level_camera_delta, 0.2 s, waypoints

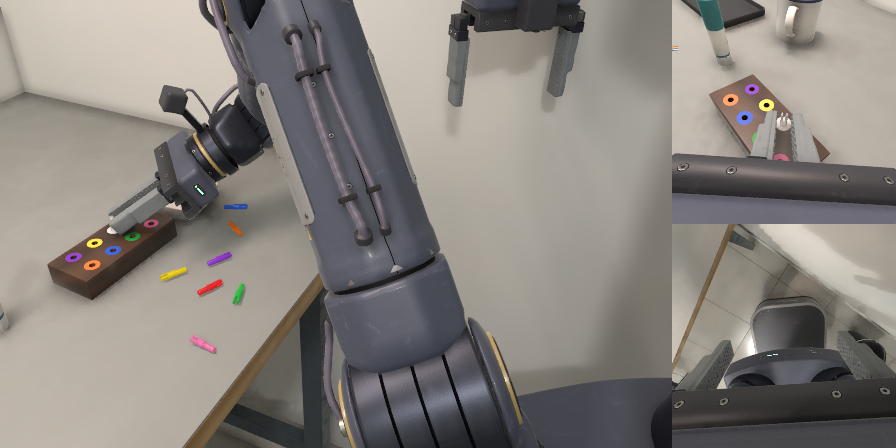R 190 275 668, 0 100 0, 97 0 22, 110. L -262 430 642, -82 50 -28, -32 0 95, 15. Camera 474, 0 57 83, 100 0 0

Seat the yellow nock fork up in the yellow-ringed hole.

R500500500500500500500 L509481498504500495500
